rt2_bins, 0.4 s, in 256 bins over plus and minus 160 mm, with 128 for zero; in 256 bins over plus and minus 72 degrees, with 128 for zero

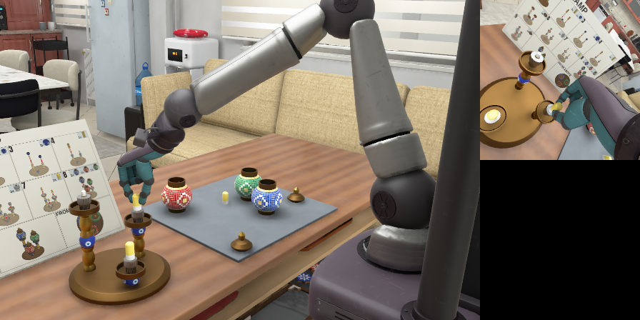R 566 179 158, 1 -1 -100, 97 24 0, 3, tips 16 34 123, 16 58 125, 7 45 63, -10 43 56, -22 41 51. Base. Camera -220 772 566, 61 -73 -31, -76 -65 2

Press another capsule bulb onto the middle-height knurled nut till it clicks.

0 127 127 127 128 128 128 255 128 128 128 128 128 128 128 128 128 128 128 128 128 128 128 128 128 128
